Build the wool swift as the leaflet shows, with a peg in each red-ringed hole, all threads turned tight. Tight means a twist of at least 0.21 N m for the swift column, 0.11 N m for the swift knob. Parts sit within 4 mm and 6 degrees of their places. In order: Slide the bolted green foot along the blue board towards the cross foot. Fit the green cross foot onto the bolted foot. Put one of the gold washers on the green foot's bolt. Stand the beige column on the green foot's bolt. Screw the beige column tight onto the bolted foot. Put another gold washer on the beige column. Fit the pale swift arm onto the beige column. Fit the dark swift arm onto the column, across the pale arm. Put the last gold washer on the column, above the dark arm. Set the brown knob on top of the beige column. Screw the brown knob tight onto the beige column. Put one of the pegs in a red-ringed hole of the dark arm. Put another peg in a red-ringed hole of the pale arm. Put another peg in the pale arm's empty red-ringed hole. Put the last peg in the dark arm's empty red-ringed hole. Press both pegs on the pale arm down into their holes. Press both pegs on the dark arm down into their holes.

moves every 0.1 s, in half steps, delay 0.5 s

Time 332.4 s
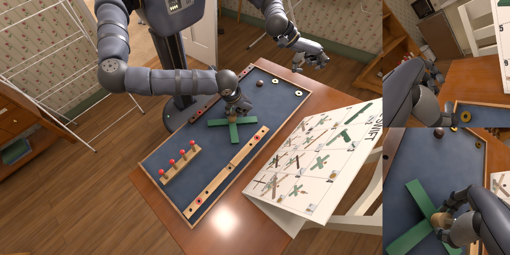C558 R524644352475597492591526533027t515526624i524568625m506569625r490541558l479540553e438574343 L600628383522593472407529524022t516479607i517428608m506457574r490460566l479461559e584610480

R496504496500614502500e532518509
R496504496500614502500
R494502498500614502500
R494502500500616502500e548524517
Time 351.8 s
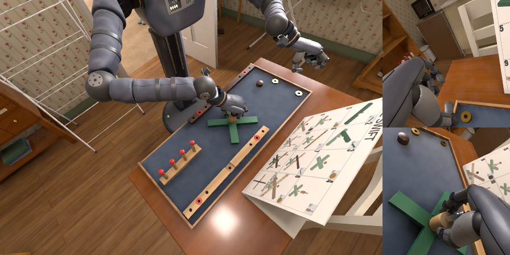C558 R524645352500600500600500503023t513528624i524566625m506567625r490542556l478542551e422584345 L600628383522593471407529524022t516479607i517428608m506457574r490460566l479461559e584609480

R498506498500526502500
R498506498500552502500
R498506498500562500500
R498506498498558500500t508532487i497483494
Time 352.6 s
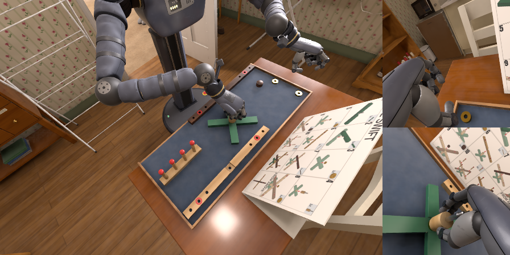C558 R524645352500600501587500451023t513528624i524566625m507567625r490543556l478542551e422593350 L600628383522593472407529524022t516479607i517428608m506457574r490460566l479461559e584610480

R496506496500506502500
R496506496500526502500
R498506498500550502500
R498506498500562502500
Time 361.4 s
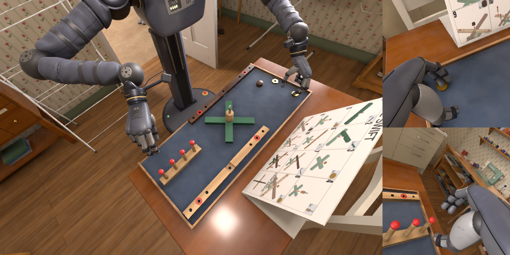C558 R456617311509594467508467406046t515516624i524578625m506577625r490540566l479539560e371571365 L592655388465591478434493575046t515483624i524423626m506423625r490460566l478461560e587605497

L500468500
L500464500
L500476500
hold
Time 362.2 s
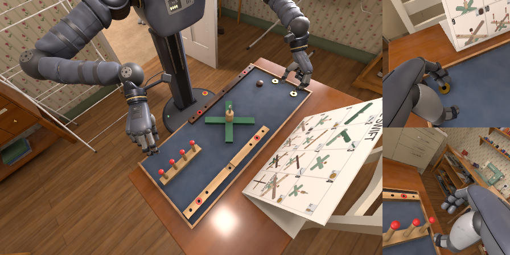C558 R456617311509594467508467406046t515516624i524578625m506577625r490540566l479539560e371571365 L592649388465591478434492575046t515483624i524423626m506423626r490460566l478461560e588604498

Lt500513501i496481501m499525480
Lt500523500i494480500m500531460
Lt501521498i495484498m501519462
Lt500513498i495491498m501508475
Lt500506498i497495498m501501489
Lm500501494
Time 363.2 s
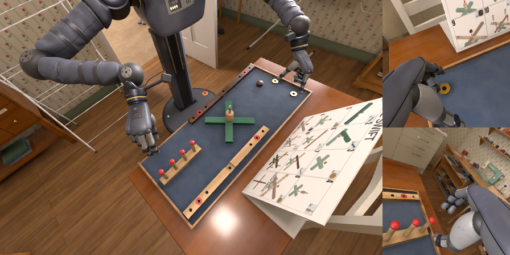C558 R456617311509594467508467406046t515516624i524578625m506577625r490540566l479539560e371571365 L592648388465591479434492575068t515510624i516397625m506457579r490460566l478461560e588603498

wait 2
L502498498504488498500t500488501i500506501
L506498494508476494500t500484500i500512501
L510500488510464488500t500484496i500512501
L516504486512456484500t500487489i500508498
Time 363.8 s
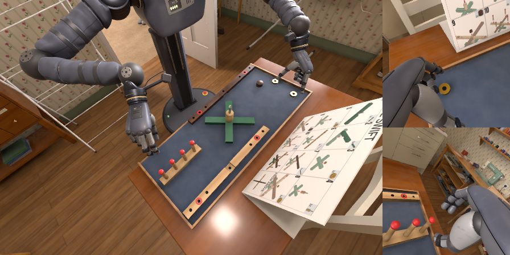C558 R456617311509594467508467406046t515516624i524578625m506577625r490540566l479539560e371571365 L591648388465591479434492575071t515512623i515395624m506457574r490460566l478461560e588603498

L518510484510452484500t501488484i500509489
L518516484506454486500t501490487i501511482
L512522488504462488500i501510485
L506524494504472490500t500497498i501504493
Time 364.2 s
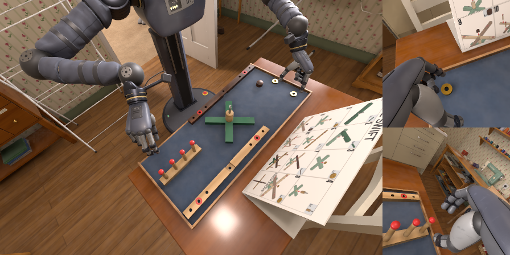C558 R456617311509594467508467406046t515516624i524578625m506577625r490540566l479539560e371571365 L593648387470593478426492566053t515499623i515406626m506457574r490460566l478461560e587605496

L502516498t500498500i500503498
L500506500500496498500t500498500i500501499e502498496
Lt500496499i500503499m500500498r500500498l501500499
Lt500500499i500501500m500499500r500500499l501500500
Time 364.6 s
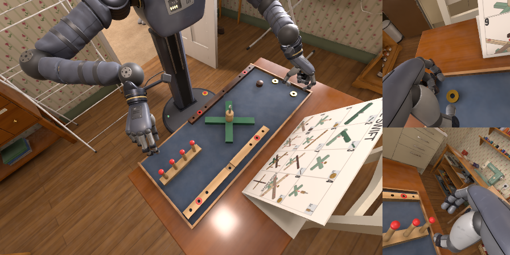C558 R456617311509594467508467406046t515516624i524578625m506577625r490540566l479539560e371571365 L597651384488596477407497537030t516483607i516421612m506457574r490460566l478461560e582612486

L498502500t500498500i500503500m500500499r500500498l500500499
L498514500t500501500i500501500m500500501r500500501l500500501
L498528500t500498500i500503499m500500499r500500499l500500499
L498530500500502502500t500501500i500499500m500500501r500500501l500500501
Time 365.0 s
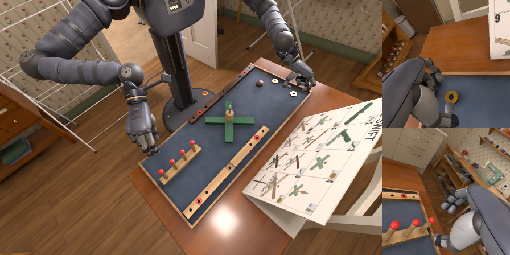C558 R456617311509594467508467406046t515516624i524578625m506577625r490540566l479539560e371571365 L598654383494597477404500528025t516481606i516424607m506457574r490460566l478461559e580614483

L498528502
L498524502
L500520500
hold
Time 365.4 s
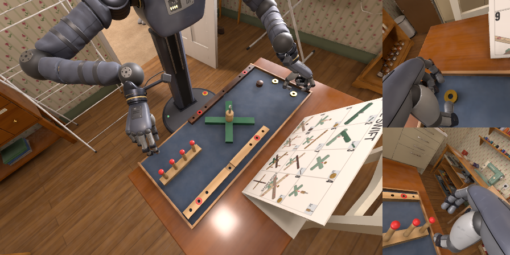C558 R456617311509594467508467406046t515516624i524578625m506577625r490540566l479539560e371571365 L597657383494597477404500528023t516479606i517427607m506456573r490460565l479461559e579615483

L500502500
hold
hold
Lt500496500i500505500
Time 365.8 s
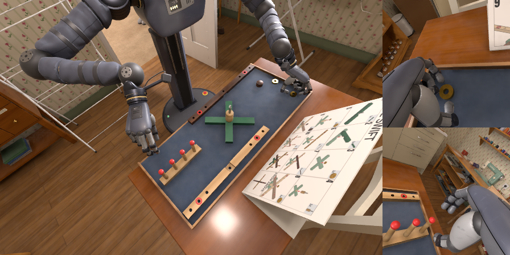C558 R456617311509594467508467406046t515516624i524578625m506577625r490540566l479539560e371571365 L597662383493597477404500529024t516480606i516426607m506456574r490460566l478461560e578616483

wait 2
Lt501497500i501505500
hold
Lt501498500i501504500
Lt500497500
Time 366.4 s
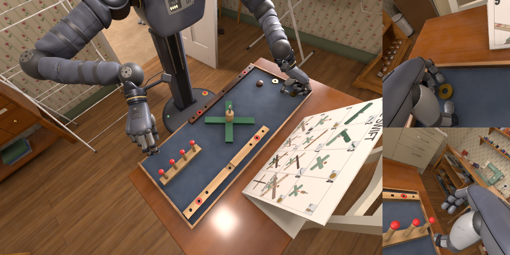C558 R456617311509594467508467406046t515516624i524578625m506577625r490540566l479539560e371571365 L597662383493597477404500529021t516478606i517428607m506456574r490460566l478461560e578616483

Lt499500500l500500499
Lt500498499i500503498m500500497r500500497l501500497
hold
Lt500496499i500505499m500500497r500500497l501499497
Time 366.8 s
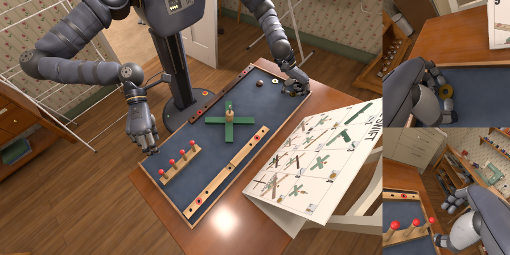C558 R456617311509594467508467406046t515516624i524578625m506577625r490540566l479539560e371571365 L597662383493597477404500529015t517475606i518434607m506456574r490460566l478461560e578616483

Lm500500497r500500497l501500498
Lm500500497r500500497l500500498
Lt500499500i501504499m500500497r500500497l500500498
Li501503499m500500497r500499498
L500496500m500500499l500499499
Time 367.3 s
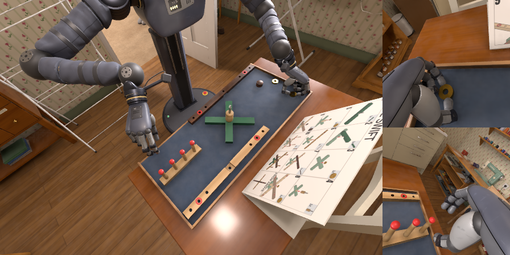C558 R456617311509594467508467406046t515516624i524578625m506577625r490540566l479539560e371571365 L597663383493597477404500529014t517474606i518435607m506456572r490460564l479461557e578616483

L500486500l500499500
L498468498500500498500r499499501
L494450498498500494500
L482434494498502488500
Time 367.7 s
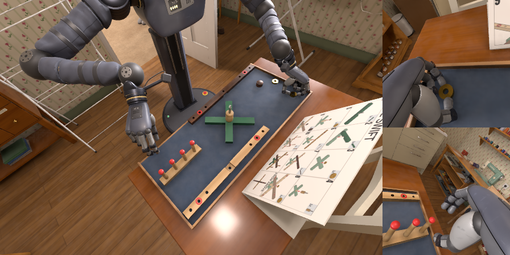C558 R456617311509594467508467406046t515516624i524578625m506577625r490540566l479539560e371571365 L597662383493597477404500529013t517473606i517435608m506456568r490460560l479460555e578616483

L462422489496502484500e506492482
L442422481494504480500
L426430475494506480500
L413442470494506482500t500499499
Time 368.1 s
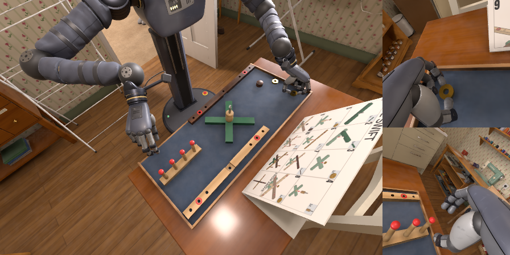C558 R456617311509594467508467406046t515516624i524578625m506577625r490540566l479539560e371571365 L597659383493597477404500529013t517473607i518434608m506456567r490459560l479459554e578616483

L407452466494506486500i500504498r500500499e473512442
L405462466494508492500t500498498m500500499e471510441
L403468466496508498500t500497498i501505498m500499498r500499498l500500499e465512439
L401476466498510502500t500498499r500499498l500500498e459512437
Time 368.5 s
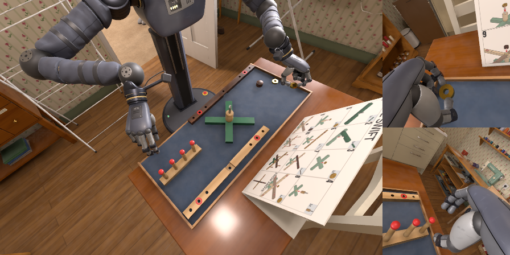C558 R456617311509594467508467406046t515516624i524578625m506577625r490540566l479539560e371571365 L588642380506596473406514531013t517473607i518434608m506456567r490459560l478459554e578615477

L401482464500510506500t499500499i500503499l500500499e455510439
L401488462502510512500i500503499m500501501r500500501l501500501e451506439
L401490462504512514500m500501502r500501502e447502439
L403496464508512516500e445502443
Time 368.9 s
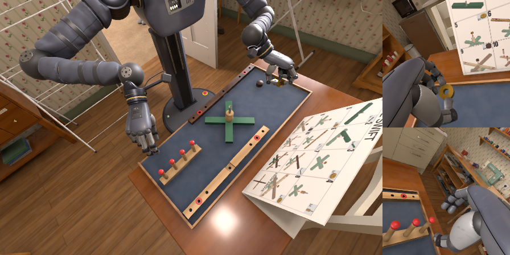C558 R456617311508594467508467406046t515516624i524578625m506577625r490540566l479539560e371571365 L568631372512594468409524535013t517473606i517435608m506456567r490459560l478459554e571618464

L409502464510512518500e445498445
L425508469512512516500
L448512479512510514500
L470512487510508510500t500499500
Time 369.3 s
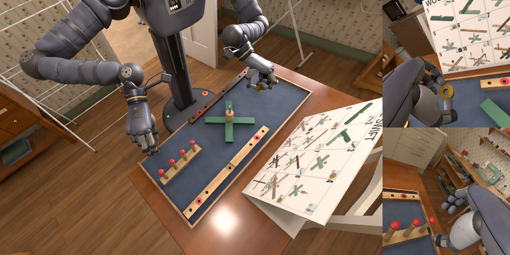C558 R456617311509594467508467406046t515516624i524578625m506577625r490540566l479539560e371571365 L549628365506594467411520540014t517474606i517435608m506456566r490458558l478459553e564619454

L488506494m500500501
hold
Ll500501501
hold
